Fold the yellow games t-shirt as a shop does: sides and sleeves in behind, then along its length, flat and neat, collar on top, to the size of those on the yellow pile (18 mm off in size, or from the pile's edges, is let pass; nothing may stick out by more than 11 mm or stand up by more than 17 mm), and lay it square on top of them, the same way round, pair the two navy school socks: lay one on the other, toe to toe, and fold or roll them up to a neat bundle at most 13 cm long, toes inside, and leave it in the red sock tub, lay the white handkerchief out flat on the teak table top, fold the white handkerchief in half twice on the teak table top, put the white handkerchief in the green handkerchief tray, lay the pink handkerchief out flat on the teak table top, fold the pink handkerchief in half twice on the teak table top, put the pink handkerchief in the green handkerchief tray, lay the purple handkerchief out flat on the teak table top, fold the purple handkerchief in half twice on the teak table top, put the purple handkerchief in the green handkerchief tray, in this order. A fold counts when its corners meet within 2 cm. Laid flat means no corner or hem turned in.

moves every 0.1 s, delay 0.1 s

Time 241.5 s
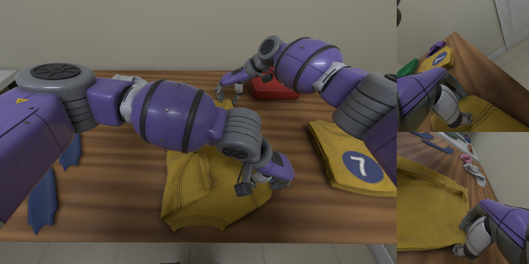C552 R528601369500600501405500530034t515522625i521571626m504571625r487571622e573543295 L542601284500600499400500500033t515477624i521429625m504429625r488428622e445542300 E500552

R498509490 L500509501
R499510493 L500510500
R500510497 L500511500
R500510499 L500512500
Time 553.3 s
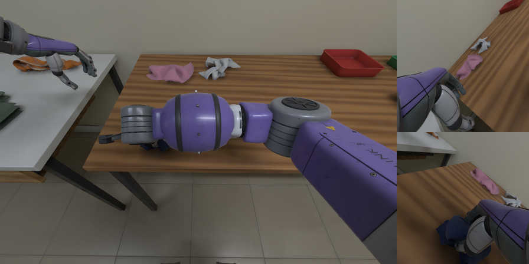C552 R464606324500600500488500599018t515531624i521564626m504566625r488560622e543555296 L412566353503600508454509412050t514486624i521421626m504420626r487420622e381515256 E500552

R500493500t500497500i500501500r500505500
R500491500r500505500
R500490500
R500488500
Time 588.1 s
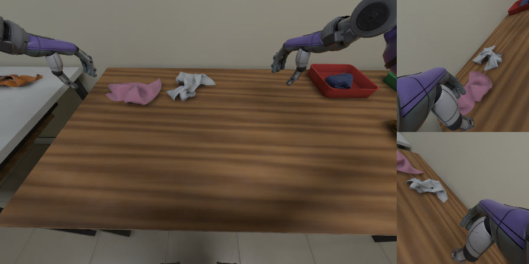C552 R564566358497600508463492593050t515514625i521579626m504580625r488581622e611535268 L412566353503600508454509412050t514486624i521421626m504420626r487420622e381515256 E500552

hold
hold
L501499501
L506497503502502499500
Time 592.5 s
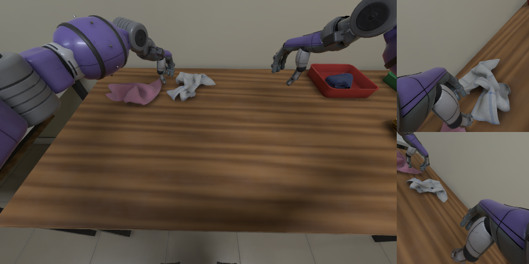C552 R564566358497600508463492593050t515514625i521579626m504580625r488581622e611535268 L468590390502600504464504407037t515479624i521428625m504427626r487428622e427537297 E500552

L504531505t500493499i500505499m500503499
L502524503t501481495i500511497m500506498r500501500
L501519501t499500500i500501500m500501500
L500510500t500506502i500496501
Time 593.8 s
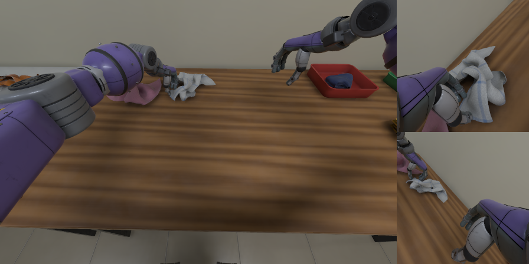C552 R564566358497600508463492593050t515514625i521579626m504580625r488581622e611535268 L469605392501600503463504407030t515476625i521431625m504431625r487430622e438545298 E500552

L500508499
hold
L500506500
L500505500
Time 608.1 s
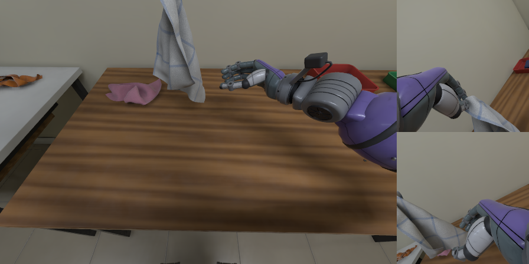C552 R517558339406531516517500599043t515518625i521575626m504576625r488576621e612556257 L480511352524589539453546424000t517455622i521442626m506447623r487449622e399512280 E500552

R487496499t500506499i500496499
R485496499500499500500t500502500i500498500m500498500
R483496499500498500500t500505499i500497499r500498500
R481496500t501511498i500493499m500496499r500497500
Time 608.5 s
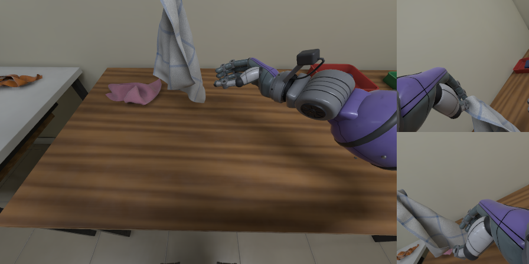C552 R512556339406531515516500599036t515522624i521572625m504574625r488575621e609558260 L480512352524589539453546424000t517455622i521442626m506447623r487449622e399512280 E500552

R479498501499499500500t500501500i500499500m500499500
R479500501500499500500t500506499i500497500m500497499
R480502501500499500500t499495501i500503501m500499500
R482503501m500501501
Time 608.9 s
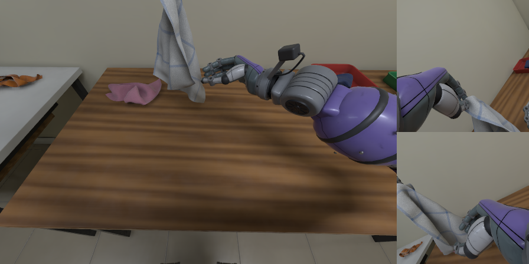C552 R504555339406531513513500599029t516527623i521569625m504572625r488572621e604562265 L480512352524589539453546424000t517455622i521442626m506447623r487449622e399512280 E500552

R484504502m500500501e488507509
R485506502
R488506502
R491505502
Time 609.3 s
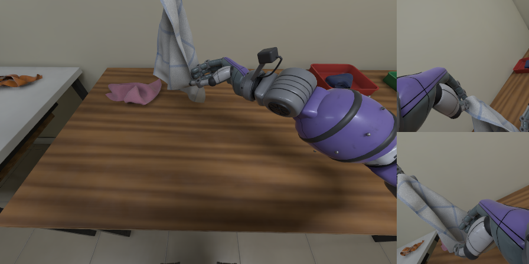C552 R496557340406531512513500599032t515524624i521571625m504571626r488572621e598565269 L480512352524589539453546424000t517455622i521442626m506447623r487449622e399512280 E500552

R495503501
hold
hold
Rt500502500i500497500m500497500r499498500
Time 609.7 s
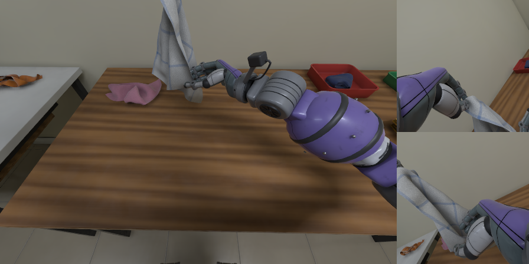C552 R494559340406531512513500599032t515523624i521571625m504571626r488572621e596567270 L480511352524589539453546424000t517455622i521442626m506447623r487449622e399512280 E500552

Rt500504500i500495500m500494500r499496500
Rt500504500i500494500
Rt500504501i500494500m500494500r500496500
Rt500503501i500494500m500494500r500496500
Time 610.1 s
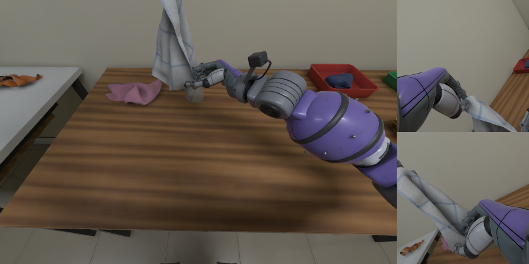C552 R494559340406531512513500599024t515527624i521566626m504566626r487568621e596567270 L480511352524589539453546424000t517455622i521442626m506447623r487449622e399512280 E500552

Rt500504500i500494500m500494500r500496500
Rt500506500i500494500m500494500r500496500
Rt500506500i500494500m500494500r500496500
Rt500505500i500494500m500494500r500496500
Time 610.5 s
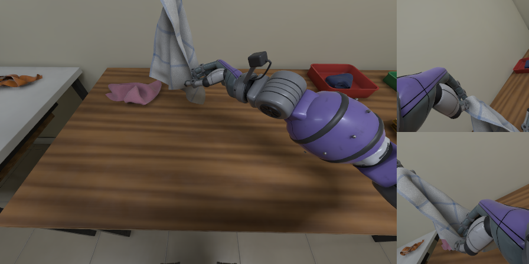C552 R494559340406531512513500599013t515531625i521559626m504559626r487563621e596567270 L480512352524589539453546424000t517455622i521442626m506447623r487449622e399512280 E500552

Rt500506500i500494500m500494500r500496500
Rt500506499i500493499m500494499r500496500
Rt500506499i500493498m500494499r500496500
Rt500507499m500495499r500496500
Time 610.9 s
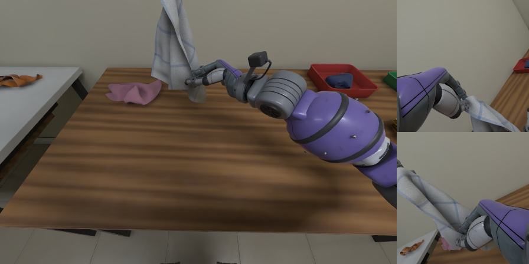C552 R494559340406531512513500599000t515537625i521552626m504552626r487558621e596567270 L480512352524589539453546424000t517455622i521442626m506447623r487449622e399512280 E500552

Rt501511496i500493497m500497498r500493500
Rt503528488i498483493m501491495r500491500
Rt506542476i497473487m501486492
Rt506545472i495471484m501485491
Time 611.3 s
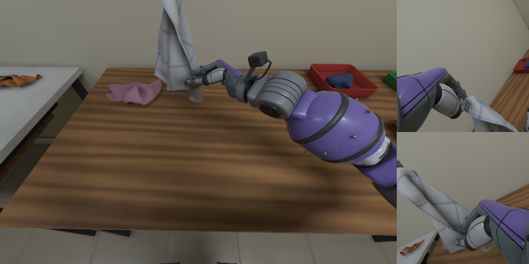C552 R494559340406531512513500599000t515538625i523551626m504551626r487551622e596567270 L480512352524589539453546424000t517455622i521442626m506447623r487449622e399512280 E500552

Rt508543473i494473485
hold
hold
hold
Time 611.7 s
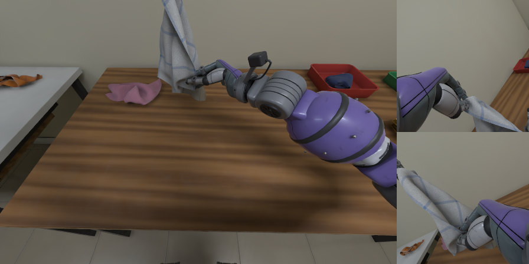C552 R494559340406531512513500599000t513541624i522550626m505550626r487547621e596567270 L480512352524589539453546424000t517455622i521442626m506447623r487449622e399512280 E500552

hold
hold
hold
hold
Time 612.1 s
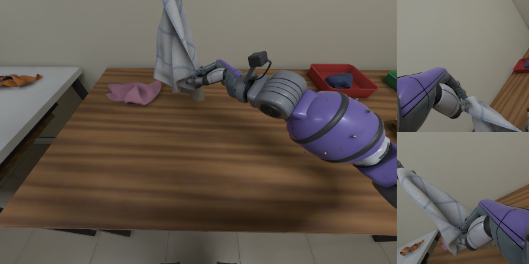C552 R494559340406531512513500599000t513541624i522550626m505550626r487547621e596567270 L480512352524589539453546424000t517455622i521442626m506447623r487449622e399512280 E500552

hold
hold
hold
hold
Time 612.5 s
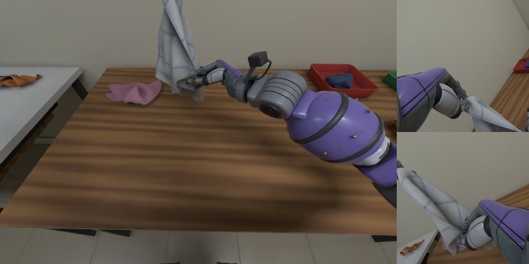C552 R494559340406531512513500599000t513541624i522550626m505550626r487547621e596567270 L480512352524589539453546424000t517455622i521442626m506447623r487449622e399512280 E500552

hold
hold
R504499504501500497500 L499501503500498500500
R508497508503499494500 L498502506500497500500
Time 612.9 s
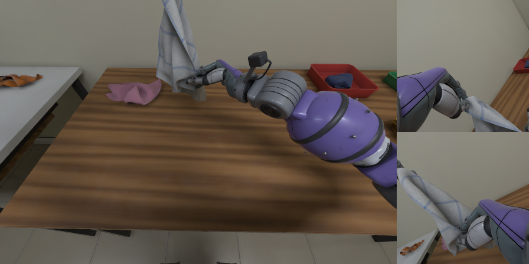C552 R494559340406531512513500599000t513541624i522550626m505550626r487547621e596567270 L480512352524589539453546424000t517455622i521442626m506447623r487449622e399512280 E500552

R510495510503499493500t508541474 L498503509500496500500
R510495511504499492500 L497504510500495500500
R512495512504500491500 L497504510499495500500
R512494513504500490500 L497505510499495500500
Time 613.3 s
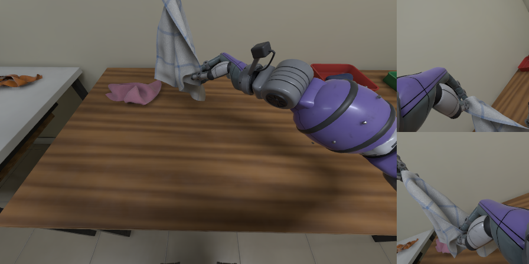C552 R498557344409540513512494599000t514542623i522550625m505550626r487547621e598561272 L479513355521589540458546422000t517455622i521442626m506447623r487449622e400512281 E500552

R513493515505499489500 L497505512499494500500
R514492516506499488500 L497506513499493500500
R514492517506499487500 L498507513500493500500
R513491517506499487500 L498507513500493500500
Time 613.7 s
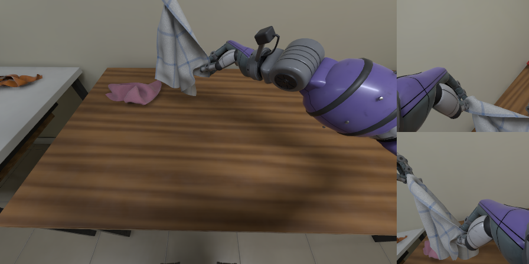C552 R504555351416553516509485598000t514542623i522550625m505550625r487547621e600554275 L478515360518590540465544417000t517455622i522442626m506447623r487449622e402513283 E500552

R513490518506499487500e501478508 L498508514499493500500
R514489519506499486500 L498509515499492501500
R515488520506499485500 L499510516499492501500
R514489520507499485500 L500509516499492500500
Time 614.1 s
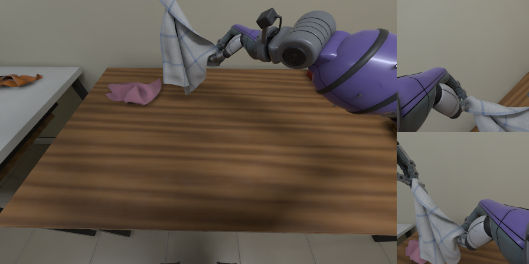C552 R510551358428566520503475597000t514542623i522550625m505550625r487547621e600545278 L477519366513590541474543414000t517455622i522442626m506447624r487449622e406513285 E500552

R513489520507500486500 L500510515499492500500
R512489519507500486500 L500510515499492500500e512497507
R512488519507499485500 L500511515499492500500
R512488519506499486500 L501510514499492500500
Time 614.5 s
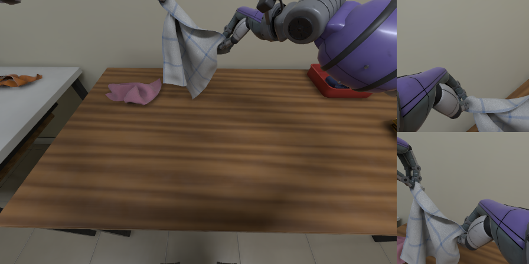C552 R516547367443578526496466594000t514543623i522550625m505550625r487547621e598539282 L477523373508591540484541410000t517455622i522442626m506447624r487449622e411513289 E500552

R510488519506499487500 L501510514499492501500
R510490518506500486500 L502510514500493501500
R509490517506500487500 L502510513500493500500
R508489517506499488500 L501510512499493500500
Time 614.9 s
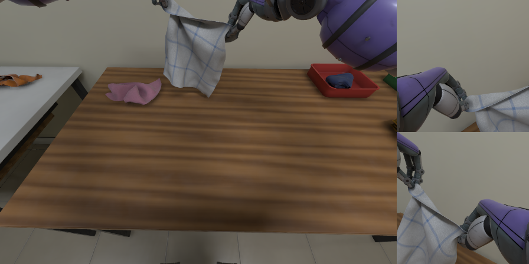C552 R521542375460585533487459590000t514543623i522549625m505550625r487547621e594533285 L477527379503592540494540409000t517455622i522442626m506447624r487449622e416513292 E500552

R507490516505499489500 L502509511499494500500
R507491515505500489500t508540475e492488505 L503509511500494500500
R506491514505500490500e493489504 L502508510500494501500
R505492512505499491500e494490504 L502508509499495501500
